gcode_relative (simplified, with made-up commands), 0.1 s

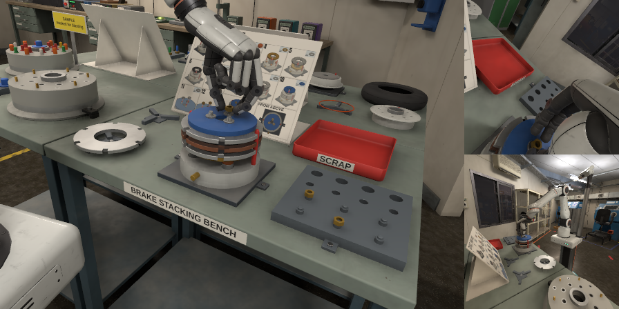R 557 -199 1039, -1 -3 -100, 1 -100 3, 20, tips 23 45 177, 33 86 178, 9 86 178, -14 57 93, -30 56 84. Base. Camera -93 -377 1264, 86 22 -46, 28 -96 7

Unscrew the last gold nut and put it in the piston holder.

G91 G1 X0.1 Y1.0 Z-0.3 A-0.5 B0.0 C0.0 S20.1
